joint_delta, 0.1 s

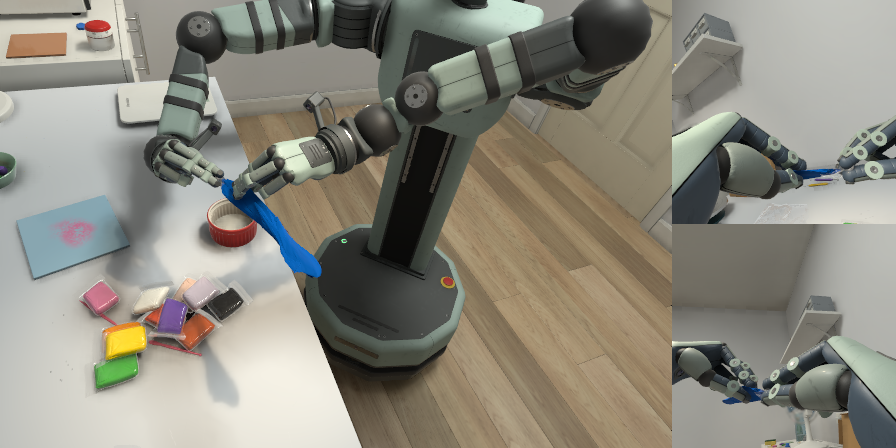R joints 84 53 55 78 -72 -20 -29, 574 -199 232, 21 98 0, 61 -13 78, 0, tips 13 34 106, 21 43 106, 7 43 108, -8 37 47. L joints 125 1 53 98 15 48 1, 588 -148 248, 50 -62 -60, -78 -3 -62, 0, tips 8 -31 105, 20 -37 104, 6 -45 106, -8 -36 47. Torso joints 610. Camera 950 95 623, -68 -21 -70, -40 91 11

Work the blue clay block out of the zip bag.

R499502500499498498502500t501522492i497490496m497488494r500500500 L500501500501500500500500t508472487i496509495m497515491r500501501
